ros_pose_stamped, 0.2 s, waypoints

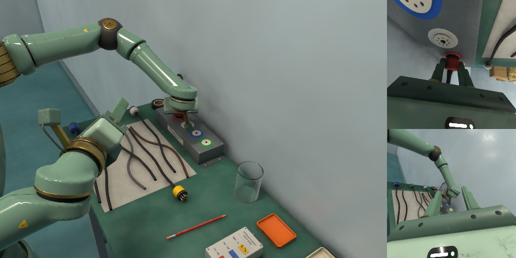R 481 178 1190, -28 96 0, 68 20 70, 48. L 419 611 926, -35 62 -70, -87 -50 -1, 30. Camera 822 -232 1525, -31 75 -58, 92 40 3
right_pose: {position: {x: 0.4811, y: 0.1780, z: 1.1898}, orientation: {x: -0.175, y: -0.685, z: -0.607, w: 0.363}}
right_gripper: {position: 0.0484}
left_pose: {position: {x: 0.4187, y: 0.6113, z: 0.9263}, orientation: {x: -0.799, y: 0.461, z: 0.333, w: 0.195}}
left_gripper: {position: 0.0303}

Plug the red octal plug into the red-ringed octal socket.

right_pose: {position: {x: 0.4823, y: 0.1800, z: 1.1896}, orientation: {x: -0.176, y: -0.685, z: -0.606, w: 0.363}}
left_pose: {position: {x: 0.4175, y: 0.6120, z: 0.9233}, orientation: {x: -0.800, y: 0.463, z: 0.331, w: 0.190}}
left_gripper: {position: 0.0000}
